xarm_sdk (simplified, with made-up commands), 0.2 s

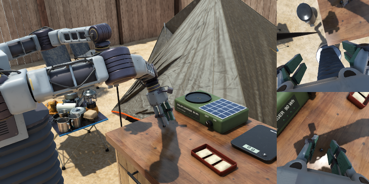R 703 -195 44, 10 -39 -92, -97 -26 0, 40. L 508 -15 229, 0 0 -100, 0 -100 0, 112. Camera -7 -1035 652, 51 77 -39, 81 -58 -7
right.set_servo_cartesian([702.5, -194.8, 44.3, 179.9, -23.5, -75.1])
right.set_gripper_position(302)
left.set_servo_cartesian([507.8, -14.6, 229.2, -179.9, 0.1, 0.0])
left.set_gripper_position(850)

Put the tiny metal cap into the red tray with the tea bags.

right.set_servo_cartesian([702.0, -194.0, 32.4, 180.0, -23.5, -75.0])
left.set_servo_cartesian([507.9, -14.6, 229.2, -179.9, 0.0, 0.0])
